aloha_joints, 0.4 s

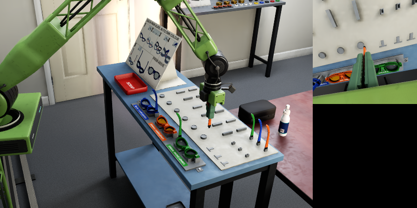R joints 5 44 101 0 35 -21, 872 -75 958, 1 0 -100, 27 -96 0, 4. Torso joints 699. Base. Camera 471 -1256 1705, 14 86 -49, 99 -15 1
[0.093, 0.760, 1.764, 0.000, 0.609, -0.365, 0.03, 0.699, 0.000, 0.000, 0.000]

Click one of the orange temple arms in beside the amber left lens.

[-0.003, 0.695, 1.937, 0.006, 0.509, -0.284, 0.00, 0.699, 0.000, 0.000, 0.000]
